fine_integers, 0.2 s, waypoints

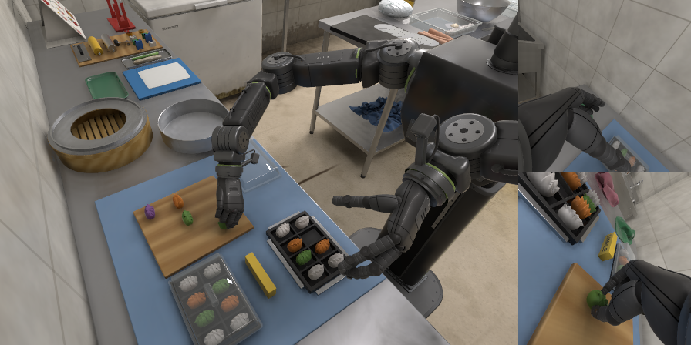R 584 -221 47, 34 -6 -94, 26 97 3, 9, tips 13 24 104, 13 54 105, 6 36 62, -8 34 55, -18 33 50. L 545 59 315, 65 -59 -48, -61 -78 14, 81, tips 13 10 103, 18 -89 104, 3 -90 105, -11 -90 102, -24 -88 86. Camera 772 182 671, -40 -57 -72, -82 57 0
58449,-22092,4688,3711,27630,-272,881,1271,2365,10449,1265,5384,10518,560,3628,6235,-787,3356,5513,-1816,3262,4975,54506,5873,31499,22770,-6736,12739,8060,1267,1031,10331,1772,-8901,10426,334,-8950,10526,-1053,-9012,10209,-2362,-8791,8572

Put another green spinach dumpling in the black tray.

58418,-22172,5395,3712,27631,-271,275,1270,2692,10343,1358,4922,10434,560,3628,5935,-787,3356,5313,-1716,3262,4775,54510,5861,31499,22760,-6736,12754,8060,1267,1031,10331,1772,-8901,10426,334,-8950,10526,-1053,-9012,10209,-2362,-8791,8572
